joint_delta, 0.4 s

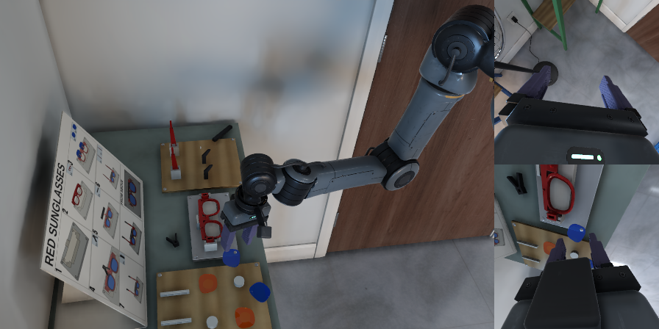R joints 2 5 28 105 21 -98 65, 412 -494 886, 18 -10 -98, -90 38 -20, 47. L joints 82 33 -105 93 -48 14 -134, 476 46 945, -10 -51 -85, -97 25 -3, 94. Torso joints 494. Base. Camera 951 -109 1811, -58 -40 -71, -60 80 4

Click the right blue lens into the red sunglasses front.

R465460414545477577480500 L500500500500501500500500 B500500500
